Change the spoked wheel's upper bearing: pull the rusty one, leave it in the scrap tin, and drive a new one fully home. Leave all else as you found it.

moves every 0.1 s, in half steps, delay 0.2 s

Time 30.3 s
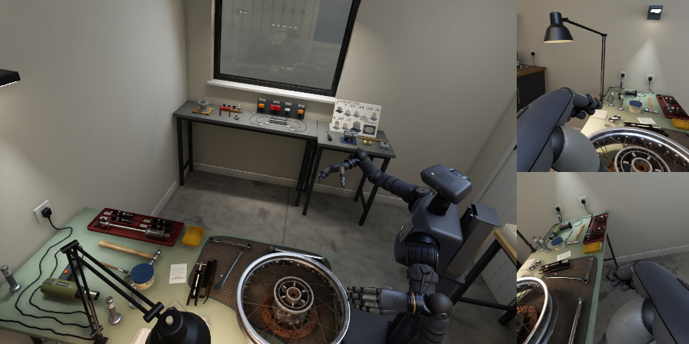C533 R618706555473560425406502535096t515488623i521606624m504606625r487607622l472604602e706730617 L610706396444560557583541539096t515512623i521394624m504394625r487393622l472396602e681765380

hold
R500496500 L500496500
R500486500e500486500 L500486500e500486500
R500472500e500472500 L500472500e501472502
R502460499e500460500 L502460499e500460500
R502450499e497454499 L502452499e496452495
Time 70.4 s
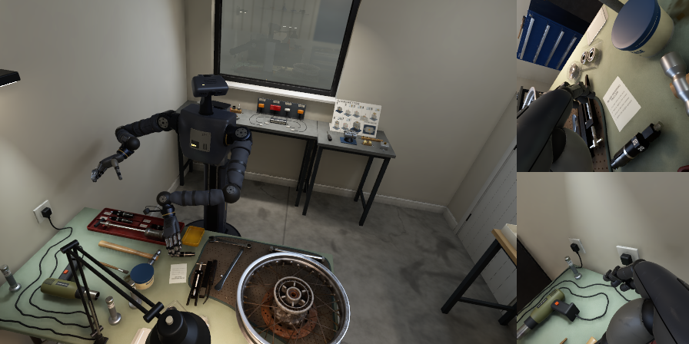C533 R340717533518557420402500478096t515488623i521606624m504606625r487607622l472604602e316712644 L432770488537593505489500599096t515530613i521377613m504376614r488377611l471380589e490716524

Lt501490505r501542453l507560458
Lt500495502i500504502
Lt498498501m500502501r501502492
Lr501500498l500500494
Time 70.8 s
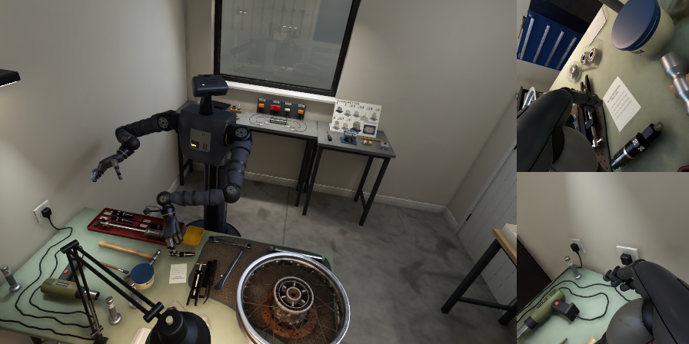C533 R340717533518557420402500478096t515488623i521606624m504606625r487607622l472604602e316712644 L432770488537593505489500599096t517514622i524393623m506392624r489458578l478458582e490716524

Lr501500498
hold
L500502500t500495501i500509501m500505500r500500498
L502510499t500488501i500516501m500512500
L506520500t500488501i500515501m500512500
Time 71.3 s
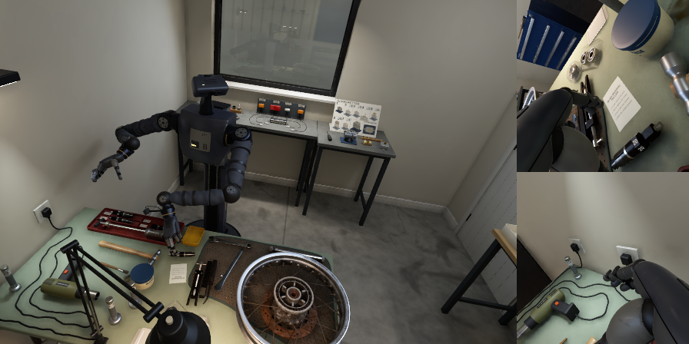C533 R340717533518557420402500478096t515488623i521606624m504606625r487607622l472604602e316712644 L432770488537593505489500599096t515513623i524394624m506394625r490460567l478461560e490716524

L509530501498500501500t500487500i500512500m500512500
L511536501t500488500i500512500m500512500
L513540500t500487500i500512500m500512500
L513540500500498500500t500486500i500512500m500512500
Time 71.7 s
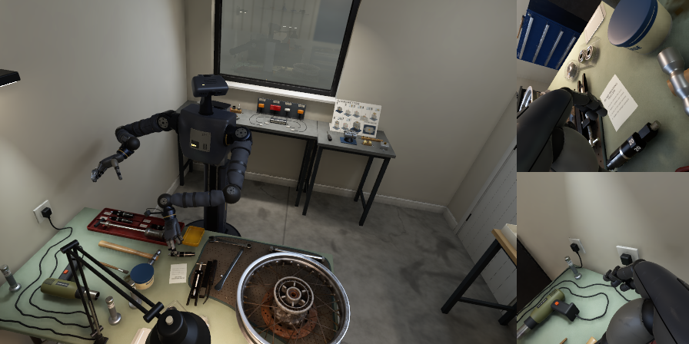C533 R339717533518557420402500478096t515488623i521606624m504606625r487607622l472604602e316712644 L432773488537593504489500599078t515501624i524410625m506405625r490460566l478461560e491718525

L513536502t500488500i500505500m500512500
L511528503t500491500i500505500m500511500
L511522501t500498500i500504500m500505500
L509518501t500498500m500503500
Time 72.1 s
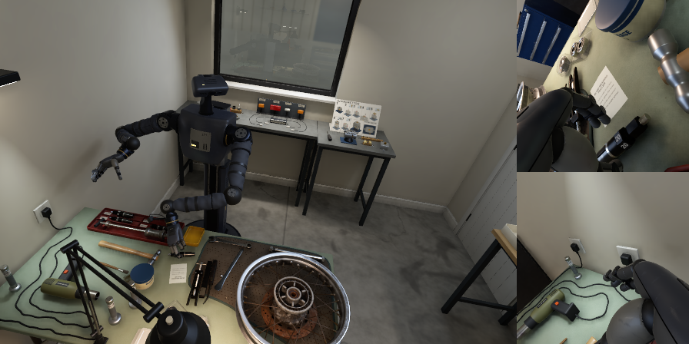C533 R340717533518557420402500478096t515488623i521606624m504606625r487607622l472604602e316712644 L435783488537593504488500599045t515483624i524425625m506422625r490460566l478461560e492721527

L504514501t500497499m500502499
L503508501t500488498i499506499m500507498r500500498l501499498
Lt500497500i500502500m500502500r500500499l501500500
Lt500492499i500505499m500504499r500499498l500499498
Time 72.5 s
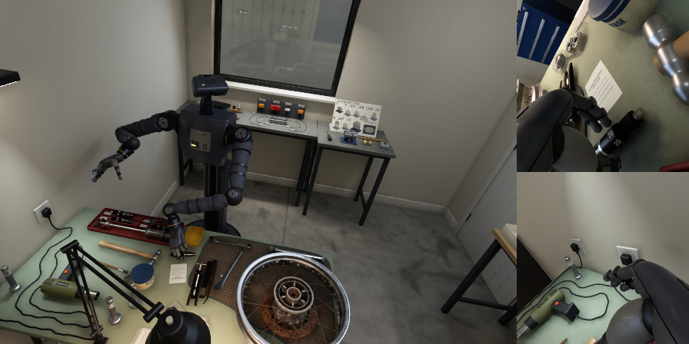C533 R340717533518557420402500478096t515488623i521606624m504606625r487607622l472604602e316712644 L437787488537593504488500599036t515479624i524429625m506428625r490460566l478461560e493723528

Lt500504501i501503500m500502501r500500501l500500501
Li500511501m500511501
Lt500502501i500503501m500502501
Lt501488497i499503498m500502498r500500499l500500499
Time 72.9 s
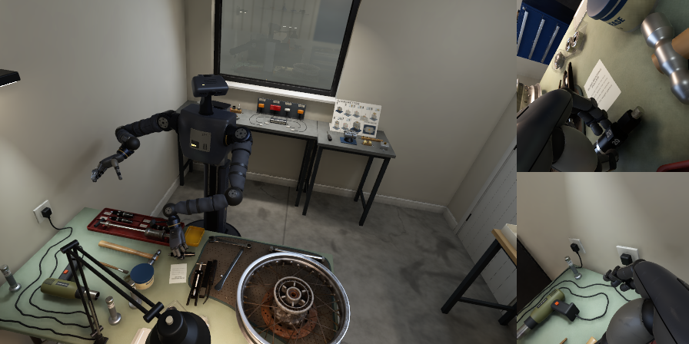C533 R340717533518557420402500478096t515488623i521606624m504606625r487607622l472604602e316712644 L437788488537593504488500599024t515472623i524434625m506433624r490460565l479461558e493723528

L500500500t502476493i498505496m499504496r500500497l500500497
Lt501483495i499504497m500503497l501500497
Lt501489497i499507498r500500497
Lt501487496i499510497m500506497r500500497l501499498
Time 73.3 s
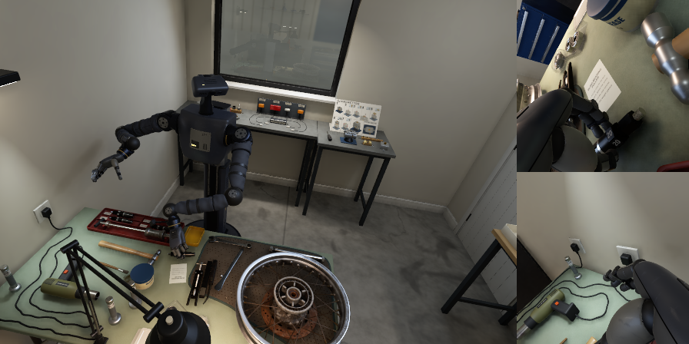C533 R340717533518557420402500478096t515488623i521606624m504606625r487607622l472604602e316712644 L437788488537593504488500599020t516471623i523436625m506436624r490460565l479461558e493723528

Lt501483495i499511497m499508497l501500498
Lt501482494i499511496r500500497l500500498
Lt501479494i498514496m499511497r500500497l500500498
Lt501478493m500511496l500500498
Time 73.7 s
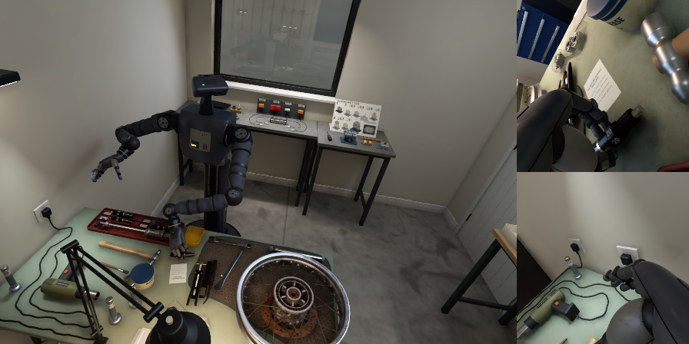C533 R340717533518557420402500478096t515488623i521606624m504606625r487607622l472604602e316712644 L437788488537593504488500599019t516470623i523435625m506436623r490460561l479460555e493723528

Lt502477492i498514496m500511496r500499497l500499498
Lt502475491i499514495m500511495l500499498
L500496500
L500492500t502474490i498515495m499512495r499499499l500499499e503490495
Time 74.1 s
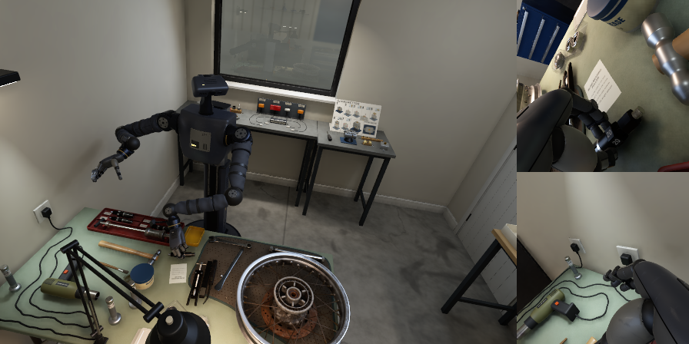C533 R340717533518557420402500478096t515488623i521606624m504606625r487607622l472604602e316712644 L437788488537593504488500599018t515470624i523436625m506437624r491460558l479460553e493723528

L500484500t502473489
L500476500r499498499
L501466502m500512495
L500452500t503472489i498516494
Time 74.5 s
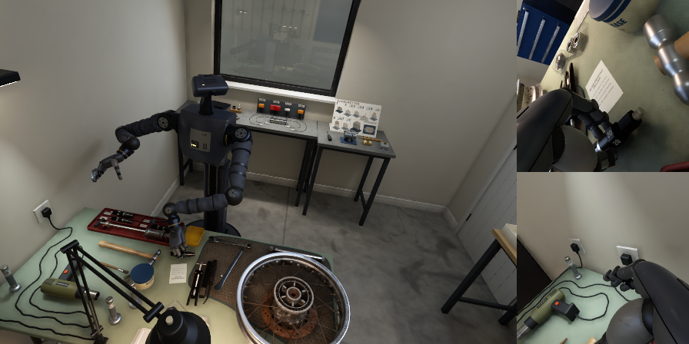C533 R339717533518557420402500478096t515488623i521606624m504606625r487607622l472604602e316712644 L437786488537593504488500599018t515470624i524437625m505438624r490459557l478459551e494722527

L500438500t503470487i498517493m500514494
L500426500
L501414502e508464480
L500408500e506458479
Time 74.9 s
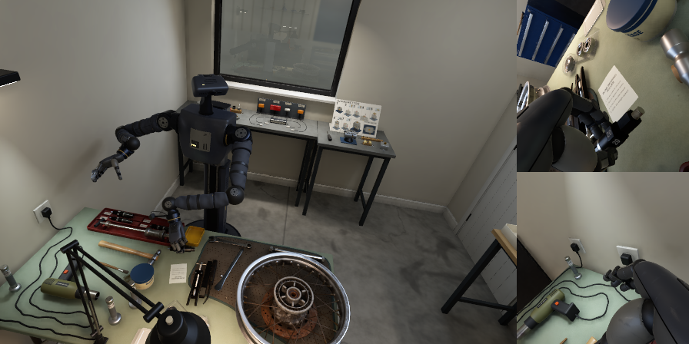C533 R340717533518557420402500478096t515488623i521606624m504606625r487607622l472604602e316712644 L437776488537593504488500599018t515470624i524437625m506437624r490458556l478459551e495719525

L500416500e503464482
L501432502e500472487
L500452500e499480492
L500470500e498486494
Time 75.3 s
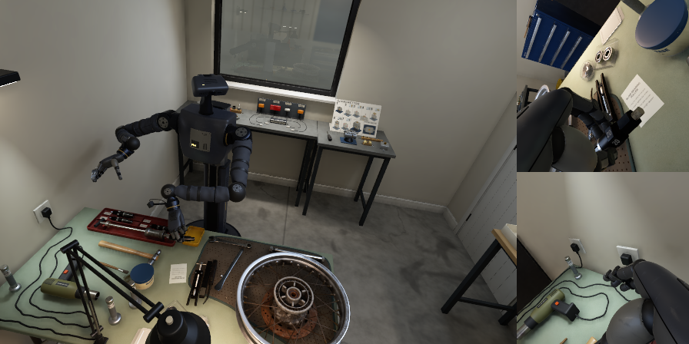C533 R340717533518557420402500478096t515488623i521606624m504606625r487607622l472604602e316712644 L437757488537593504488500599017t515470624i524437625m506437624r490458556l478459551e497711521

L500486500
hold
hold
hold
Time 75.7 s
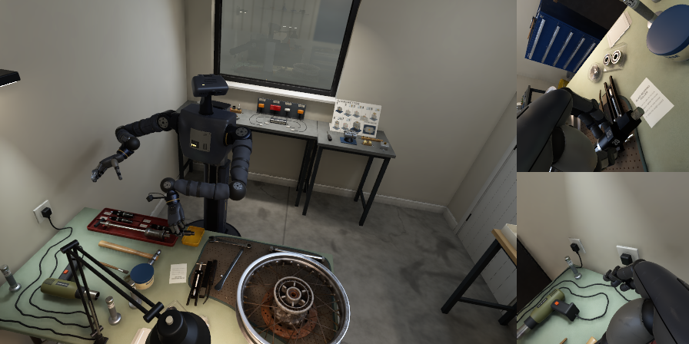C533 R340717533518557420402500478096t515488623i521606624m504606625r487607622l472604602e316712644 L437750488537593504488500599017t515470624i524437625m506437624r490458556l478459551e497708520

L503494501498500507500
L505488503496500514500
L509480503496498525500
L513474502494498538500
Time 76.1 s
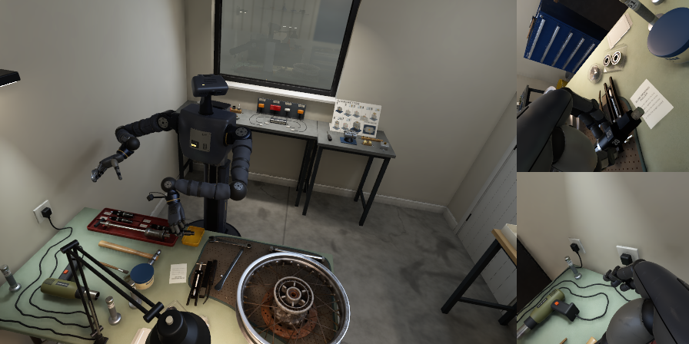C533 R339717533518557420402500478096t515488623i521606624m504606625r487607622l472604602e316712644 L437749488534594503488501599017t515470624i524437625m506437624r490458556l478459551e498708520

L516468503493498549500
L518462504490498554500
L521462506490498558500
L520464504490496558500e597510539
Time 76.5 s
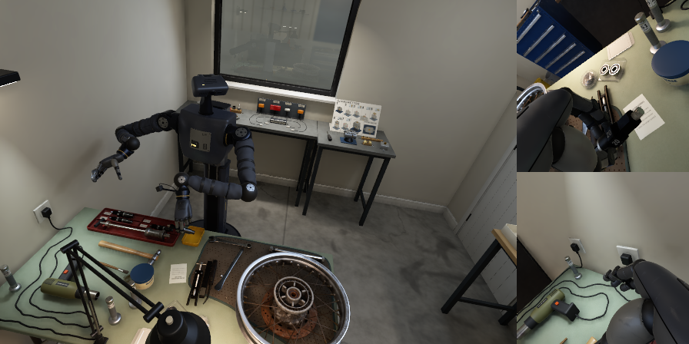C533 R339717533518557420403500478096t515488623i521606624m504606625r487607622l472604602e316712644 L439744489504600499486502599017t515470624i524437625m506437624r490458556l478459551e511710522

L518464504490496558500e592506543
L518464504490498558500
L518466504492498558500
L518466504490498558500
